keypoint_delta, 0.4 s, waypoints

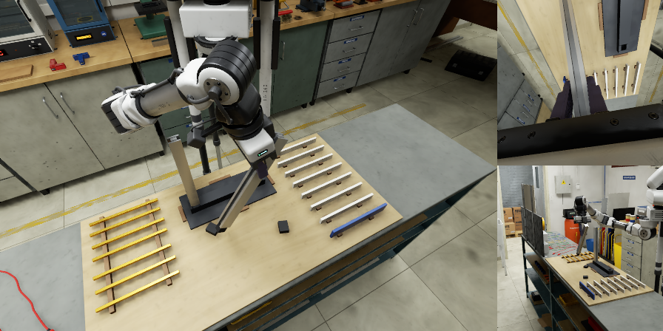R 15 386 331, 21 97 9, -45 1 89, 22. Base. Camera 695, -1 75 66, 100 2 0

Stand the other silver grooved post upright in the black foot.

R447522635585445569604444530 B500500500
